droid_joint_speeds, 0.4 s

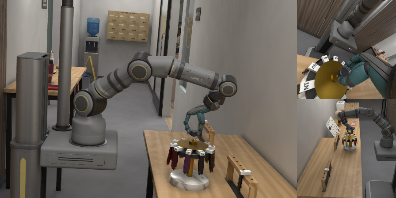R joints 34 45 29 62 -3 110 -151, 452 -104 204, 0 0 -100, -81 58 0, 24, tips 13 20 104, 18 56 105, 3 56 105. Torso joints 568. Base. Camera 146 -1509 594, 9 98 -19, 99 -8 8

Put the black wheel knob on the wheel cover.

[0.00, -0.02, 0.00, 0.02, -0.01, -0.01, -0.02, 0.89, 0.000, -0.007, 0.005, 0.000, 0.005, 0.002, -0.001, 0.004, 0.002, 0.000, 0.000, 0.000, 0.000]
